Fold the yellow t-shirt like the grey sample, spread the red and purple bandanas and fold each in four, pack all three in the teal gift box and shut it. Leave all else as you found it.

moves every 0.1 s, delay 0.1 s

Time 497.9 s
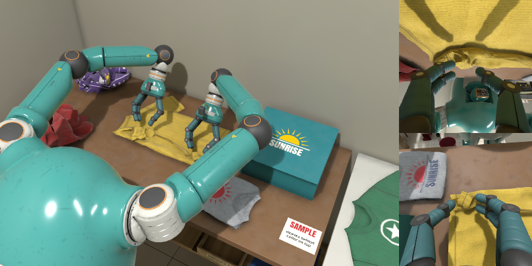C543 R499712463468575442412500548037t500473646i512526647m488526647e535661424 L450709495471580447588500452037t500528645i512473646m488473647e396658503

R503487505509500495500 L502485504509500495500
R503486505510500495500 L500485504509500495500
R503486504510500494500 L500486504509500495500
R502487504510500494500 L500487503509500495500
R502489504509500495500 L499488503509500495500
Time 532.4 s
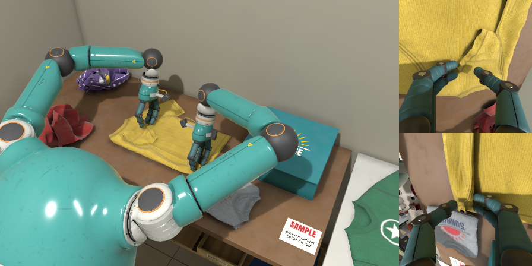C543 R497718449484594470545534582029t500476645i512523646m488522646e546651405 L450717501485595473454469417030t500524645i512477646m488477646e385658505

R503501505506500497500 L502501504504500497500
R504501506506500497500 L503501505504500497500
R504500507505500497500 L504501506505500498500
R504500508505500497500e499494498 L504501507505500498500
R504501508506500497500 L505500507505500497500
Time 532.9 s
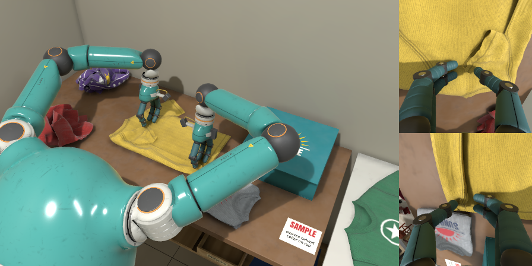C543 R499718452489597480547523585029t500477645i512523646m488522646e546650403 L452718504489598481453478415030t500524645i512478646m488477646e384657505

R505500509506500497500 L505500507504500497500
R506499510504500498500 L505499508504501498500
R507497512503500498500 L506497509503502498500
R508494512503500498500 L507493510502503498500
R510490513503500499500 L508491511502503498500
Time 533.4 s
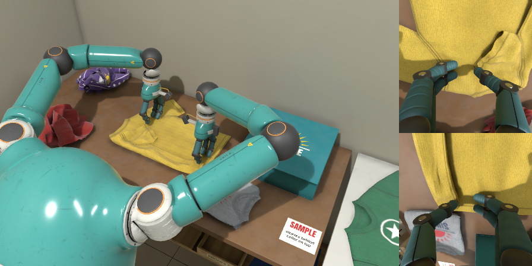C543 R502718458494599488548513587029t500477645i512523646m488522646e546648403 L455718508493599489451487414030t500524645i512478646m488477646e384657505

R511489514502500499500 L509490511503503498500
R512491515502500499500 L509491511502503499500
R511493515502500499500 L509493512502503499500
R510496515502500499500 L509496513502504498500e509497498
R510499515502500498500 L509498513502504498500e509498498
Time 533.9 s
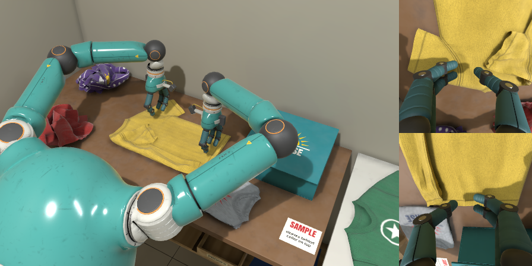C543 R508713466496600493548508587029t500477645i512523646m488522646e545647404 L460713514495600493446491417030t500524645i512478646m488477646e389655504

R510500514502500499500 L509500513502504499500e511501498
R510501514502500499500 L510501513502504499500e511503498
R510501514502500499500 L510501513502504499500e511500497
R509501514 L509502512501504499500e511501497
R509502514501500499500 L509502513501504499500
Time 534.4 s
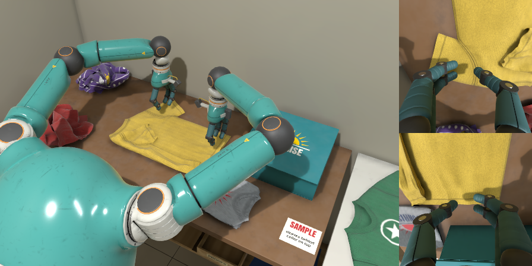C543 R514713474498600496548504588029t500477645i512523646m488522646e543648408 L465713522497600496439496421030t500524645i512478646m488477646e394655503

R509502514502500499500 L510502513502504499500
R509503514502500499500e497500505 L510503513502504499500
R509504513502500499500 L510504513501504499500
R508504513 L509505513501504499500
R507505512501500499500 L509505512501503499500
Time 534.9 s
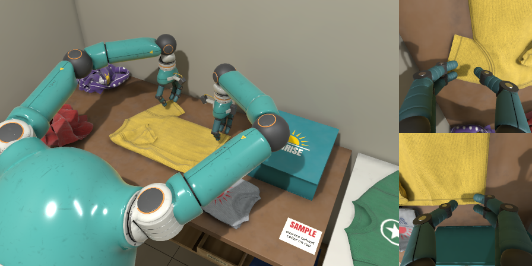C543 R519714482499600499548501588029t500477645i512523646m488522646e542649412 L470714529499600499433498426030t500524645i512478646m488477646e402657501

R505503508 L506503507501502499500
hold
hold
hold
R500501500
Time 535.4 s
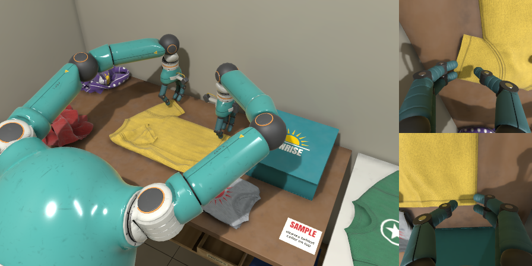C543 R521715485500600500548500588029t500477645i512523646m488522646e541651414 L472715532500600500431499428030t500524645i512478646m488477646e405659500

R500504499501500500500 L500504500501500500500
R500508499 L499508499501500499500
R500511499501500500500 L498511499501500499500
R500512499502500499500 L499512499502499499500
R501512498 L499512499502499499500
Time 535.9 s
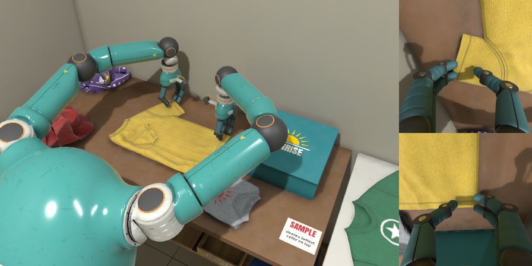C543 R521718485500600501548499588029t500477645i512523646m488522646e541652413 L472718532501600501430501428030t500524645i512478646m488477646e403660501

R501510498 L499510499501500499500
R500507499 L499508499
R501506500500500500500 L500507500
Rt500498501 L500505500500500500500t500501501
R501505500
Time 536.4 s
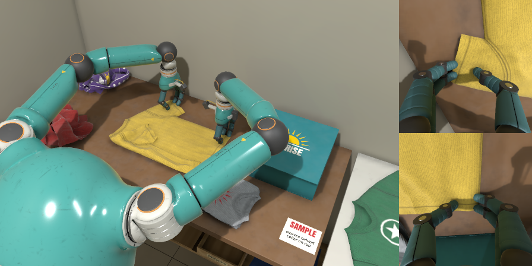C543 R521721484501600503548497588028t500478645i512523646m488522646e542653412 L472721531502600503431504428028t500523644i512478646m488477646e401661502

R501504500t500498501 Lt500498500i500503500m500503500
Rt500497502 L501504501t500494499i500506499m500506499
Rm500500501 Lt500493498i500506498m500506498
Lt500495499i500504499m500504499
R501504500t500497501 L500503500t500499500
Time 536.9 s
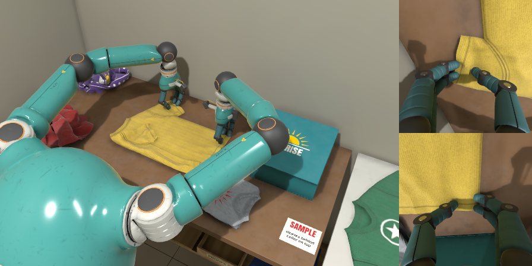C543 R521721484501600503548497588028t500477645i512523646m488522646e542653412 L472721531502600503431504428019t500518644i512482645m488482645e401661502

Lt500502501i500500501m500500501
Rt500497501 Lt500503502i500499501m500499501
Rt500497501m500501499
R500504499
Rt500496501
Rt500502501i500497500m500496500 Lt500501501i500500501m500500501
R500503499t500504500i500496500 L499504500t500495499i500505499m500505499
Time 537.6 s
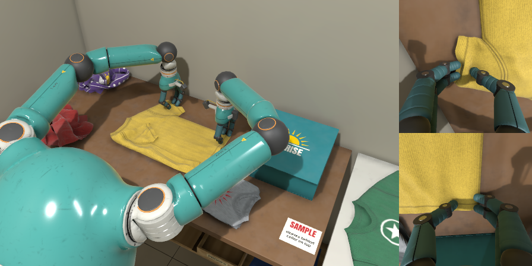C543 R521721484501600503548497588029t500477645i512523646m488523646e542653412 L472721531502600503431504428016t500516644i512483645m488483645e401661502

R499504498t500505500 L498504499t500488495i500511496m500511496
R499504498t500505500i500496500m500496500 L498504498t500483493i500515495m500515495
R500503498t500504500i500496500m500496500 L498503498t500486494
R500503498t500504500i500496500m500496500 L498502498i500509497m500508497
R499503497t500504500i500496500m500496500 L498502498t500490496i500509497m500508498
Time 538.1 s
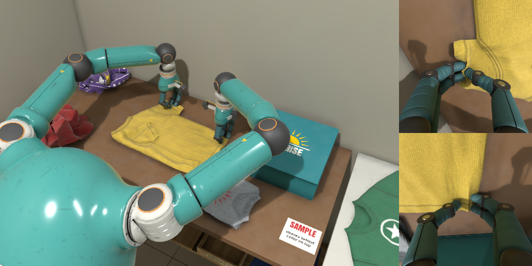C543 R521721483501600503548497588016t500484645i512517646m488516646e543653412 L471722531502600503431504428000t500506641i512492643m488493643e400661502

R499503497i500496500m500496500 L498503498
R499503497t500503500i500496500m500496500 L498504498i500510496m500509497
R499504498t500503501i500496500m500496500 Lt500489495i500511496
R499503498i500496500m500496500 Lm500510496
R500504498t500503501i500496500m500496500 L499504500
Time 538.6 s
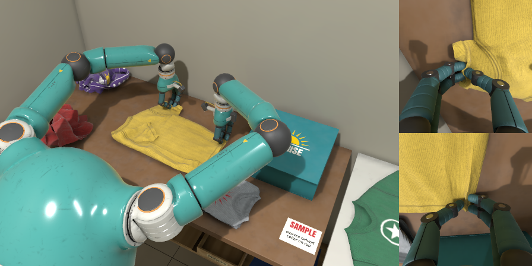C543 R520721482501600503548497588005t500490645i512512646m488511646e543653411 L470722530503600504431505428000t500506641i512492644m488493644e398661503

R500504499t500503501i500495500m500496500
Rt500504500i500495500m500495500 Lt500488494
Rt500504500i500495500m500495500
R501504500t500499500i500494500m500494500
Ri500493499m500498499 Li500512495
R501504499i500492499
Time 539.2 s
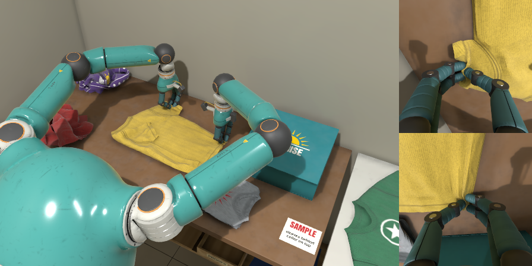C543 R520721482501600503548497588000t500491646i512507648m488508648e543653410 L470722530503600504431505428000t500506642i512492644m488493644e398661503

Rt500510496i500493496m500492496
Rt500518492i500488493m500486494 L499504500
Rt500523487i500484490m500481491 L499503500
Rt500522488
L500504500m500511496
Ri500484492m500483492
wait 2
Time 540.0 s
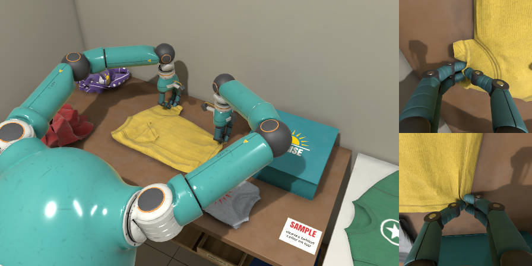C543 R520721481501600503548497588000t500492645i512505646m488506646e544653410 L470721530503600504431505428000t500506642i512492644m488493644e398661503

R500502500 L499501499
R500501500 L498497498500499500500
R500499499 L498494497
R500498499501499499500 L498491497500499500500i500512495
R500497499 L497489496501498500500m500511495
R499496498 L497488494501498500500
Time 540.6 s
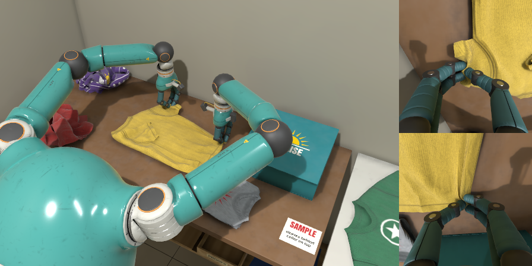C543 R520721481502600504548496588000t500493645i512505646m488506646e544653410 L469718528503600504432505426000t500506642i512493644m488493644e397659503

R498496498 L496488493501498500500t500487493
R499496498501500499500 L495488492500498500500i500512495
R499496497 L494487491500497499500
R498497497501500499500 L494486490501496499500
R498497496502500499500 L493485487502495499500
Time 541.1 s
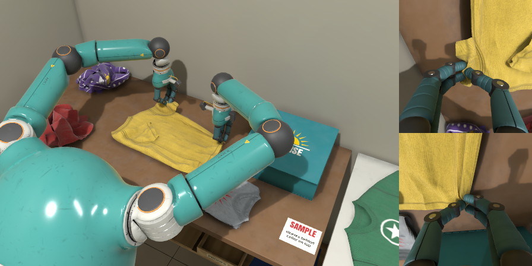C543 R519718480503600505548494588000t500493645i512505646m488506646e544651408 L467712524503600506436507423000t500506642i512493645m488493644e392655503

R498496495 L491483485502495499500
R497496495502500499500 L489483482501495499500
R497497495502500499500 L488484481501494498500
R497497494502500499500 L488487480502494498500
R497498494502500499500 L488491480502494499500
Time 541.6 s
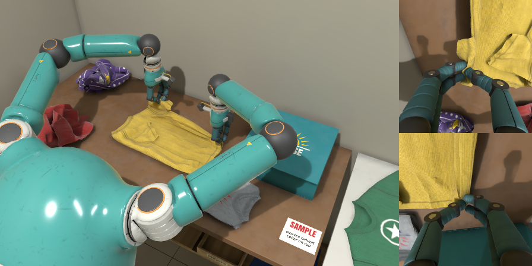C543 R518717477505599509547490587000t500493645i512505646m488506646e545650405 L461703515506599510445512417000t500506642i512493645m488493644e384649503

R497499494502500499500 L488495480501494499500
R497500495502500499500 L488499481500494499500e487494499
R497501495 L488502481500495499500e488495499
R497501495501500499500 L489504481500495499500e489496499
R498502495502500499500 L489506481501495499500
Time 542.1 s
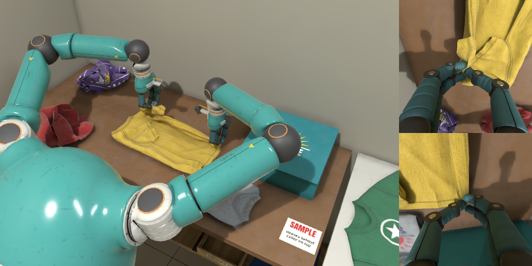C543 R516716474507599512547486587000t500493645i512505646m488506646e546649402 L455701504507599513454515412000t500506642i512493645m488493644e377645503

R498502495 L490507482501495499500
R498502495501500499500 L490507483500496499500
R498502496501500499500 L491508484500496499500
R498502497 L492510486500496500500
R499502497 L493511488499496500500
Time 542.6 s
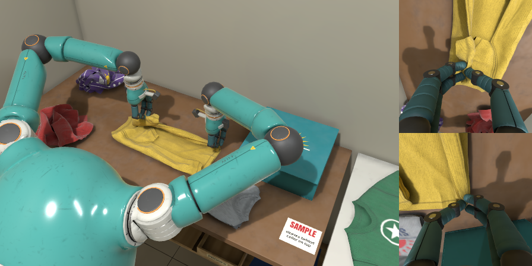C543 R515717472508599515547483587000t500493645i512505646m488506647e547649400 L450705494508599515462517409000t500506642i512493645m488493644e372645502

R499502497 L494512489499496500500
R498502497 L494513490499496499500
R499502498 L494514491500496499500
R499502498 L495514492500497500500
L496513492499498500500
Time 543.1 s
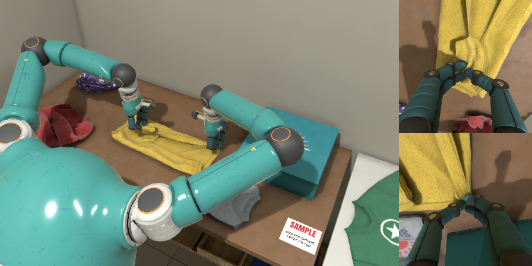C543 R514718471508599515547483587000t500493645i512505646m488506647e548650399 L446712489508599515469517406000t500506642i512493645m488493644e371647503

R500501498 L497511494499498500500e500500500
R500501499 L498507497500498500500e500499500
hold
hold
hold
Rt500518490i500487493m500486493 Lt500489495i500509496m500508496
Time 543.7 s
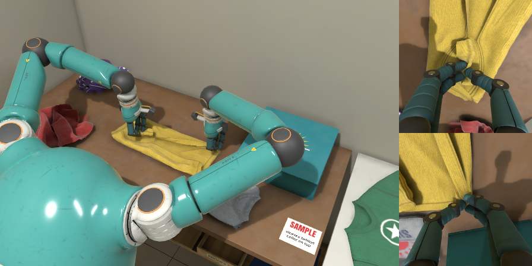C543 R514719470508599515547483587000t500493645i512505646m488506647e548650399 L445716487508599515472516405000t500506642i512493645m488493644e371648503

Rt500503496i500501497m500500497 Lt500502500i500498500m500497500
Rt500487500i500516500m500515500 Lt500516503i500485502m500485502
Rt500480501i500521501m500520501 Lt500521503i500481501m500481502
Rt500480501i500520501m500519501 Lt500518503i500483501
Rt500490500i500510500m500510500 Lt500509501i500491501
Rt500497500i500503500 Li500497500
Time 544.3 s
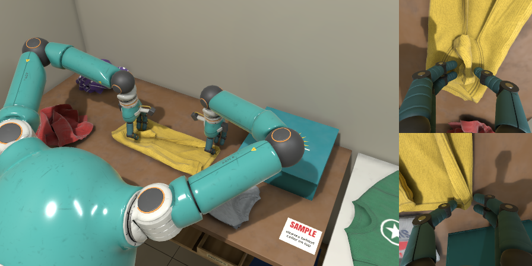C543 R514719470508599515547483587034t500474645i512525646m488524647e548650399 L445716487508599514472516405033t500526645i512475646m488476646e371648503

hold
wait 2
R499500499499500500500 L500500499499500500500
R498500498497500502500 L499500498497500501500
R498500498495501503500 L499500497495500503500
R498500497495501503500 L499501497495500503500
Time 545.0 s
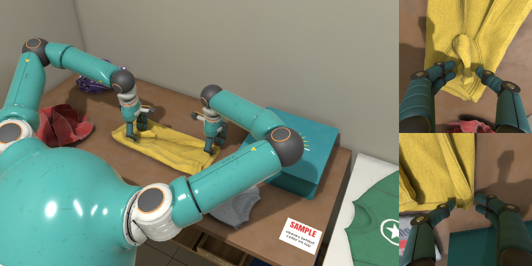C543 R513719469506599512547487587037t500473645i512526646m488526646e548650400 L445716486507599512472513405036t500527646i512474646m488474646e371648503

R497500497494500503500 L498501496494500503500
R497500496494500503500 L497501496494500503500
R497500496494500503500e498497503 L497500496494500503500
R498500495495500503500 L497500495495501503500
R497500494496500503500 L497500494496500503500
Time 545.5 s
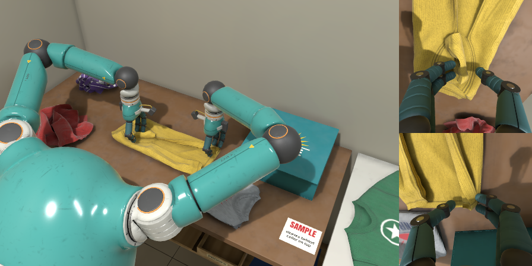C543 R512719467501600501548499588037t500473645i512526646m488526646e547650402 L444717484501600500471501404037t500527646i512474646m488474646e371650504

R497500493496500502500 L497500493496500503500
R496500493496500502500 L497500492496500502500
R495500493496500502500 L496500492496500502500
R496500492496500502500 L496500492496500502500
R495500491496500502500 L496500491496500502500
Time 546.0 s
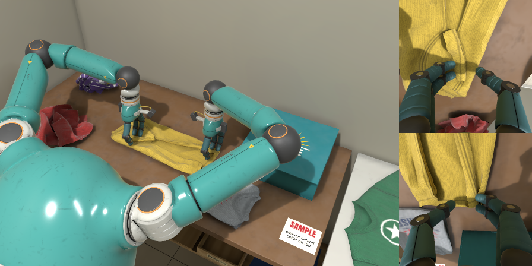C543 R509719463497600493548507587037t500473645i512526646m488526646e547650402 L442717479496600493471492405037t500527646i512474646m488474646e372650504

R495499491496500502500 L495500491497500502500
R495499491497500502500 L495500491497500502500
R495498491498499501500 L495498491498499501500
R494496490499498501500 L494496491499497501500
R493494492501496501500 L494494493500496501500
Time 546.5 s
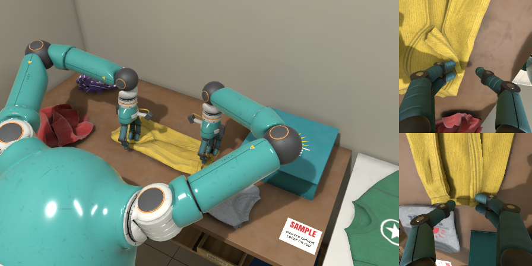C543 R507718458494599488547514587037t500473645i512526646m488527646e547650402 L439716474494599488473487405037t500527646i512474646m488474646e372651504

R493493493502493500500 L495493497501494500500e495491497
R492491495502490499500 L497491502502491500500
R490489497502489499500 L497490505502490501500
R488489499503488500500 L497490508502489501500
R486487500503488500500 L497488510502489500500
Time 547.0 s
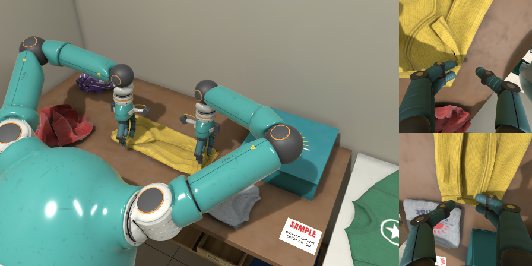C543 R502713455496600491532510594037t500473645i512526646m488527646e547648400 L437712474494599489487489401037t500527646i512474646m488474646e369647503

R485486501503489499500 L497487513502490500500
R484485503503489499500e493490507 L497487515502491500500
R484485505503490500500e492490508 L498487517501491500500
R484484505502490500500e492491509 L498486519501491501500
R488487504502492500500 L499489516501493501500
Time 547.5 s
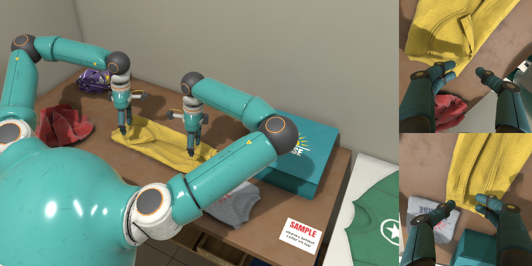C543 R493705457498600496512504599037t500473645i512526646m488527646e544644403 L435704482496600491506492401037t500527646i512474646m488474646e364644502

R494494502 L500495507501497500500
hold
hold
hold
hold
R492500503500497500500t500497500i500503500m500502500 L501500505500497500500t500503500i500497500m500497500
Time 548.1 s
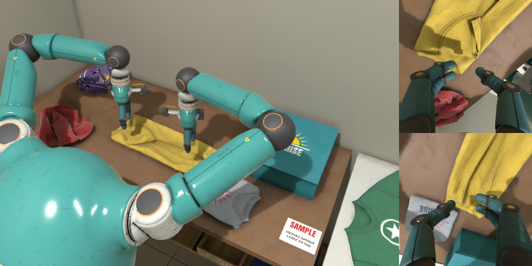C543 R491702457498600498507503600037t500473645i512526646m488527646e543642405 L435702485496600492511493401037t500527646i512474646m488474646e363643501

R483500507500493499500 L502500509501493501500
R478500509500491499500m500502500 L502501512501492501500t500502500
R477500509501490499500 L502500512500492500500
R476500509501489499500 L502500512500491500500
R474500509501489500500 L503500513501490501500
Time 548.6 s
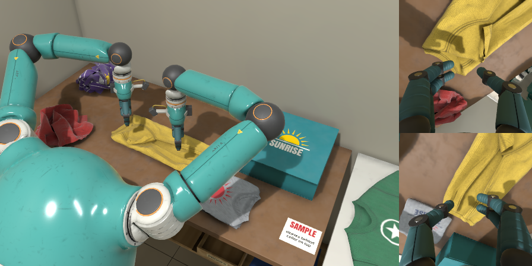C543 R481702461500600498492502600042t500470645i512529646m488529646e538642413 L436702491496600492523493403042t500530646i512471646m488471647e363644501

R473500510501488500500e482495519 L503501514501489501500
R473500511501487499500e481497520 L503501513501489501500
R472500511501487499500e480499521 L502501513501488501500e501497499
R472500511501486499500e478500521 L503500513501488500500
R472500511502486499500e477500520 L503500513501488500500
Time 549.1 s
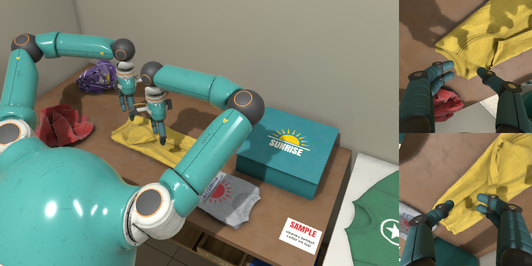C543 R466702467502600500469501595042t500470645i512529646m488529646e527641424 L437703498496600493544495410042t500530646i512471646m488471647e365644501

R472501511502486500500e478501518 L503501512501487501500
R473500511501485500500e478500516 L503501511501487501500
R474500511501485499500 L502502510501487501500
R475500511501485499500 L502501509501487501500
R476500511502485500500 L502501508501487501500
